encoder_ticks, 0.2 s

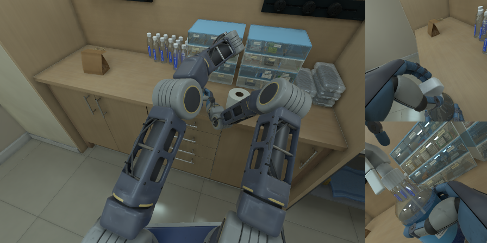R joints 28 60 30 102 146 58 -100, 868 -90 89, 55 83 0, 83 -55 0, 70, tips 12 -2 105, 18 80 106, 4 81 106, -10 80 102. L joints -22 56 26 39 -68 87 133, 869 -90 218, 49 -6 -87, -12 -99 0, 40, tips 13 -13 105, 20 -65 105, 6 -66 105, -8 -34 55. Torso joints 499. Camera 143 -2 633, 69 -2 -72, -2 -100 0
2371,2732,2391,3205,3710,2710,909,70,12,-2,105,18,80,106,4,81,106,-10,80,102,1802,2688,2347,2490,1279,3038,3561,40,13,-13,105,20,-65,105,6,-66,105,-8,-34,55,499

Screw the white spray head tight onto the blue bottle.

2371,2732,2391,3205,3710,2709,910,55,15,42,99,17,54,106,4,66,105,-11,73,103,1813,2673,2354,2518,1283,3020,3549,30,13,-18,105,20,-61,105,6,-61,105,-8,-34,55,499
